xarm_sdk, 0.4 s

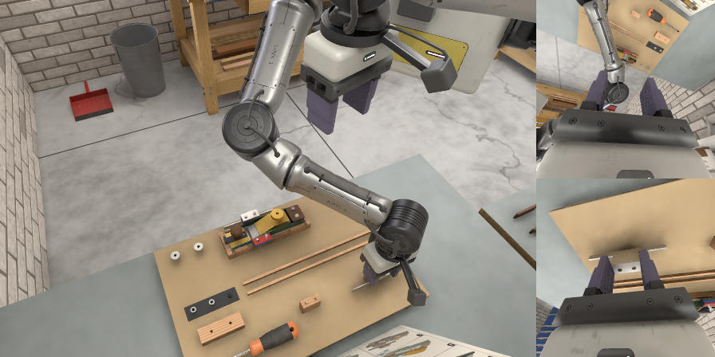R 367 131 70, 0 0 -100, 82 -57 0, 41. L 439 -1 502, 0 0 -100, 93 -36 0, 52. Base. Camera 807 115 808, -56 -33 -76, -52 86 0
right.set_servo_cartesian([366.7, 130.5, 69.9, 180.0, 0.0, 55.3])
right.set_gripper_position(375)
left.set_servo_cartesian([439.1, -1.1, 501.8, 180.0, -0.2, 68.9])
left.set_gripper_position(469)
base.move(0.0, 0.0, 0.0)

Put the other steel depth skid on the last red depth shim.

right.set_servo_cartesian([372.2, 114.3, 103.4, 179.9, 0.0, 55.3])
right.set_gripper_position(323)
left.set_servo_cartesian([439.3, -1.1, 501.9, 180.0, -0.2, 68.9])
base.move(0.0, 0.1, 0.0)
